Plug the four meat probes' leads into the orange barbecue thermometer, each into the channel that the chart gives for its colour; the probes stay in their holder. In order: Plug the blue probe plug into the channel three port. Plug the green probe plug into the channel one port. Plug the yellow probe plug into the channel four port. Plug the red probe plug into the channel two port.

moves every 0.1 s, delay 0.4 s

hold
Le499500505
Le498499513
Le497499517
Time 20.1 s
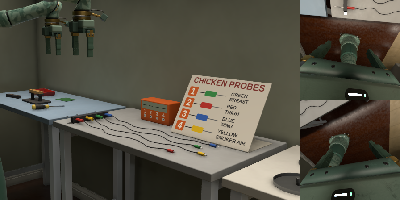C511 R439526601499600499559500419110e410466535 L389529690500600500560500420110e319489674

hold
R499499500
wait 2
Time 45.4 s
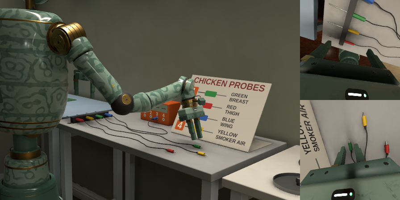C511 R552609618523594476429500430028e477568596 L418583723500600500579500439110e354517753

R500514500
R500509500
R500504500501500499500
R499502500
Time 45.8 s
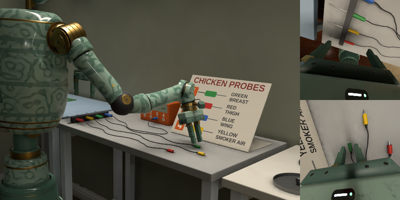C511 R552614619523594475428499430028e477568596 L418583723500600500579500439110e354517753

hold
hold
R499502500500500501473
hold
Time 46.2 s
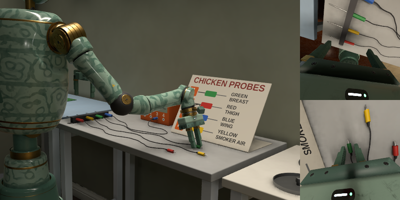C511 R552618619524594475428500430028e477569596 L418583723500600500579500439110e354517753

hold
hold
hold
hold
hold
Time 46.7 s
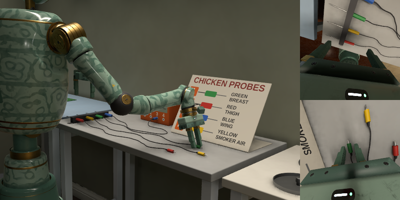C511 R552618619523594475428499431028e477569596 L418583723500600500579500439110e354517753

hold
hold
hold
R497491503500498500500
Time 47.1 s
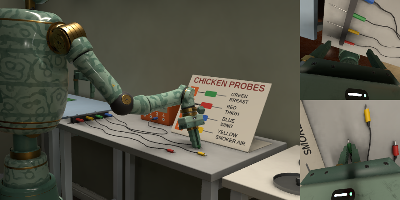C511 R552618619523594475428499431012e477569596 L418583723500600500579500439110e354517753

R495480508500495500500
R490468517500492500500
R484464525500489500500e496504509
R482472528500487500500
R482484528500484501500
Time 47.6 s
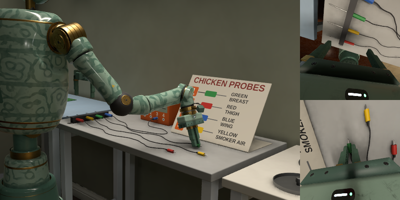C511 R551616620524594476430500429012e476569596 L419583723500600500579500439110e354517753

R479492534500483501500
R474495541500482500500
R471497545500482500500e491507513
R469498546500482500500e492506514
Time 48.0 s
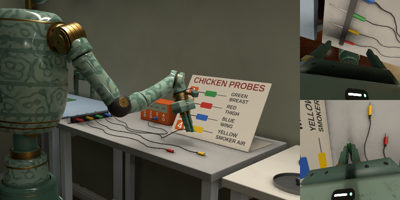C511 R544603631528594481444500417012e474571598 L418583723500600500579500439110e354517753

R470498546500481500500e492505516
R469498547500481501500e493504518
R470499547500482501500
R471499547501482500500
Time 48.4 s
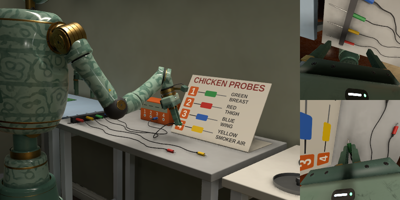C511 R532601648532594489468500405012e470574604 L418583723500600500579500439110e354517753

R472499548501481500500
R473499547501481500500
R473500548501482500500e501495522
R473500548500483501500e502493524
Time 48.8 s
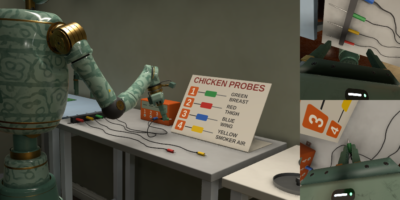C511 R519601669534594498496499400012e467576612 L418583723500600500579500439110e354517753

R474500549500482501500e501491526
R474501551501482500500e500489527
R474501551501482500500
R475501549501481500500
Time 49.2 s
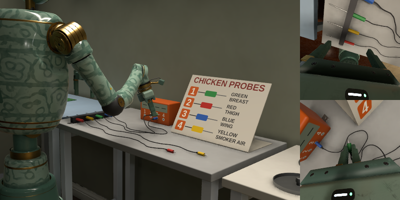C511 R507601690533594507524499403012e465575621 L418583723500600500579500439110e354517753

R479502544501481500500
R483505538501483500500
R489512533501487501500
R495520528501491501500
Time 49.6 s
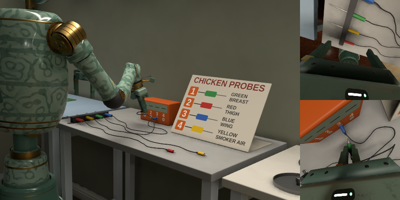C511 R495602712529594516549499413012e465570634 L418583723500600500579500439110e354517753

R500523520501494500500
R504520511501497500500
R504511504501499500500
hold
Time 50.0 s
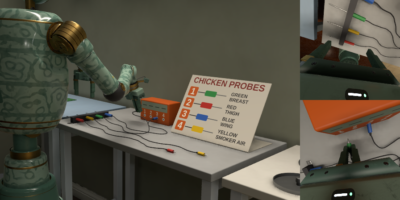C511 R488606728524595522568500426012e465564644 L418583723500600500579500439110e354517753

R501501498
hold
hold
hold
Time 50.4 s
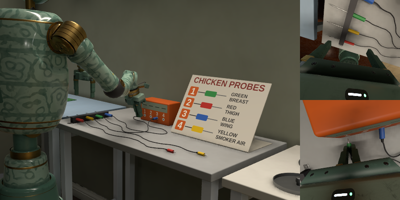C511 R489613733523594524571500429012e464561649 L418583723500600500579500439110e354517753

R502499501
R504499503
R505499506
R506499507
R504499504
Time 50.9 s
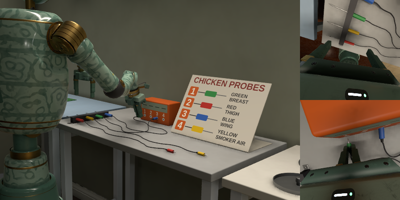C511 R489613732523594524571500429012e464562648 L418583723500600500579500439110e354517753

hold
hold
R504499503
R506499506
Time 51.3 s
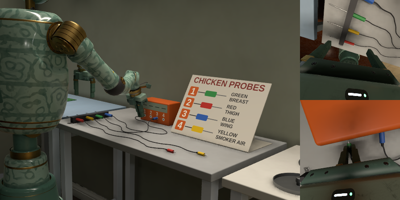C511 R491613735523595523571500429012e464559651 L418583723500600500579500439110e354517753

R507499507
R508499507
hold
hold
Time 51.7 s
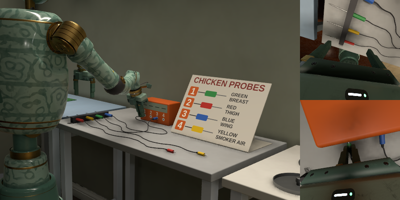C511 R492613735523595523571500429012e464558652 L418583723500600500579500439110e354517753

R501499501
R499499499 L501500501
R498499498
hold
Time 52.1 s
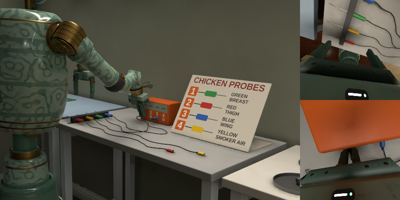C511 R493613736522595522571500429012e464556654 L418583723500600500579500439110e354517753

hold
hold
R498499498500500500517
hold
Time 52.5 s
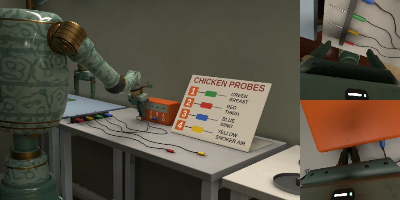C511 R493613736523594524571500429012e464557653 L419583723500600500579500439110e354517753

hold
hold
R500498500
R499490497500502500500
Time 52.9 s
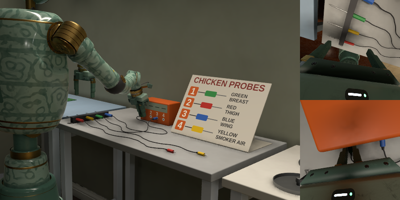C511 R493613736524594524571500429029e464557653 L419583723500600500579500439110e354517753

R499480492500505500500
R502476482500508500500e506507487
R507477472500510500500e508511481
R513486463499513500500
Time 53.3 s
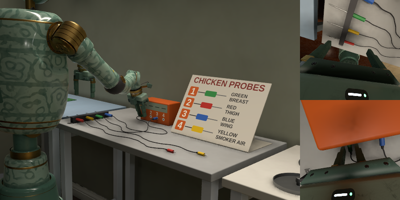C511 R493612736524594524570500429029e464558652 L419583723500600500579500439110e354517753

R518493457499516500500
R520497452500517500500
R521499449500516500500
R522499449499515500500
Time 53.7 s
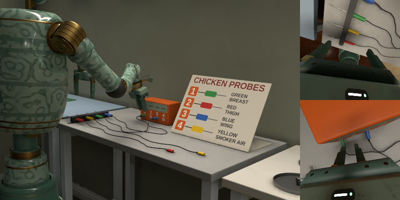C511 R494603727527594521561501421029e466561647 L418583723500600500579500439110e354517753

R522499449499516500500e504510469
R522500449499516500500
R522501448499515500500
R521501448499515500500
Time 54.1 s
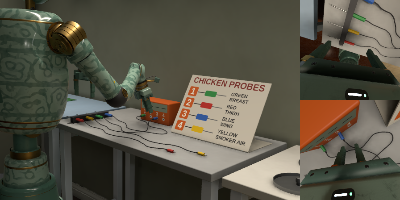C511 R504601706531594514540501408029e468569634 L418583723500600500579500439110e354517753

R521501449499515500500
R522502449499515500500
R522503448499516500500e502501470
R521503449500516500500
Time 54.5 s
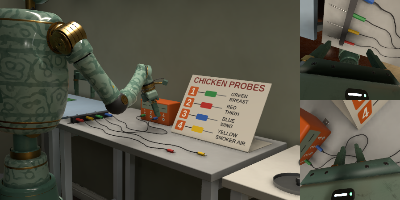C511 R513601684533594507518501402029e469573620 L418583723500600500579500439110e354517753

R521503450500516500500
R520504450499516500500
R520505450499516500500
R521505450499516500500
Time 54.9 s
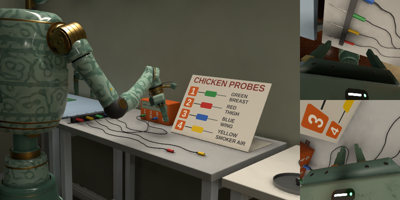C511 R523602662534594498495500400029e469575607 L418583723500600500579500439110e354517753

R521506450499516500500e503493476
R520505451500515500500
R521505450500515500500
R520505451500515500500
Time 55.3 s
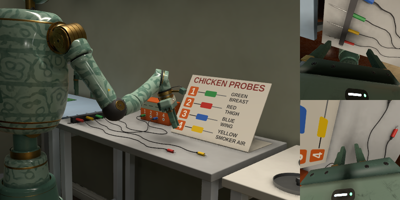C511 R533604641532594490471500404029e469574596 L418583723500600500579500439110e354517753

R519505452500515499500
R519505452499515499500
R518505455499514500500
R514504465500510500500
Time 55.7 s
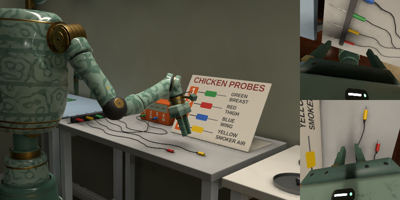C511 R542607619529594483450500413029e471571586 L418583723500600500579500439110e354517753

R510502476500507499500
R505501488
hold
R499499500
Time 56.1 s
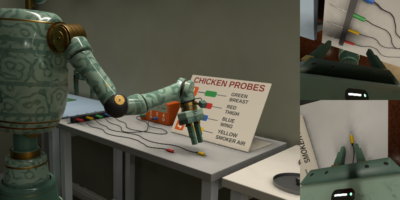C511 R551609599524594477432500426029e473567580 L418583723500600500579500439110e354517753

hold
R500501500
R500506501
R500512501
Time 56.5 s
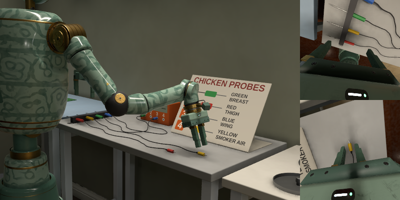C511 R553609595524594476429500429029e474566579 L418583723500600500579500439110e354517753

R499516501
R499517501
R500514501500499500500
R500510500
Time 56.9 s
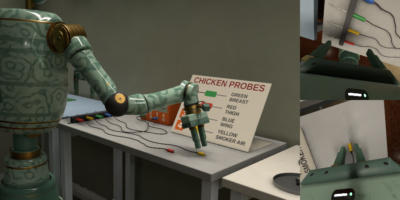C511 R553611595524594476429500429029e474566579 L418583723500600500579500439110e354517753

R499505500500500500500
R499503500500500500471
hold
hold
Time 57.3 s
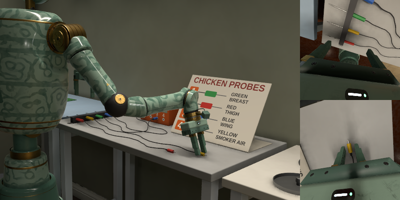C511 R553618595524594476430500429029e474567579 L419583723500600500579500439110e354517753

hold
hold
hold
R499493503500498500500
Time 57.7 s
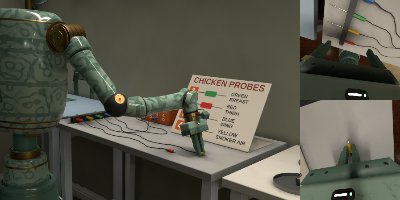C511 R553618595524594476430500429012e473567580 L418583723500600500579500439110e354517753

R498481508500495500500e500498495
R495469517500492500500e501498497
R491464525500489500500
R490471529500486500500
R490482530500485501500
R488490536500483501500
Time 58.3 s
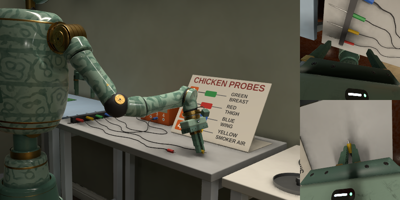C511 R552615597525594477432500426012e473566579 L419583723500600500579500439110e354517753

R486494541500482500500
R484496545501482500500
R482497548501482501500
R482498549500482500500
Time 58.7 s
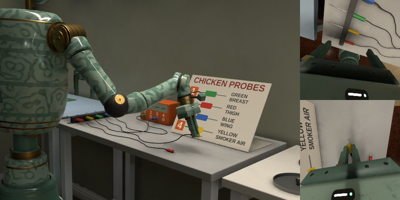C511 R548603609529594482448500414012e473567580 L418583723500600500579500439110e354517753

R483498549500482500500
R483498547501482500500
R483498546501482500500
R482499547501482500500
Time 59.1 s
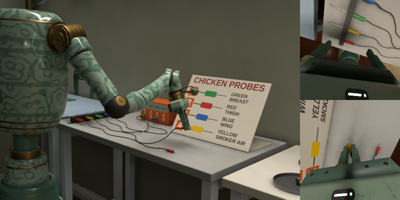C511 R542601625532594490470500405012e473569585 L418583723500600500579500439110e354517753

R482499548500482501500
R482499548500482501500
R481500549501482500500
R481501549501482500500
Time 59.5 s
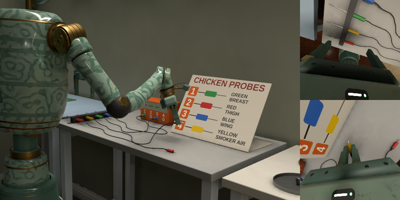C511 R533601649534594500501499400012e474571594 L418583723500600500579500439110e354517753

R481500550501482500500
R481501549501482500500
R481501547500482500500
R484502541500482500500
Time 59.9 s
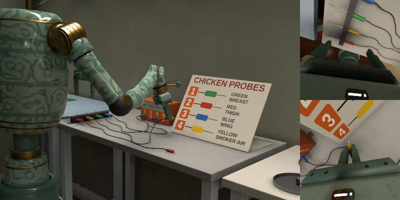C511 R525601670532594509528499404012e474571605 L419583723500600500579500439110e354517753

R488505535501482500500
R493514530501487500500
R498522526501493500500
R502523518501496500500
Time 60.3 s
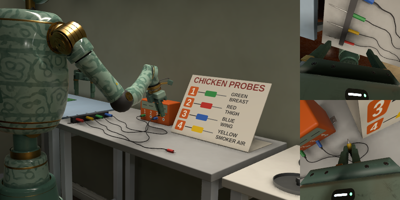C511 R516602692528594517553499415012e474569618 L418583723500600500579500439110e354517753

R504519510501497500500
R503511502
hold
R500500499
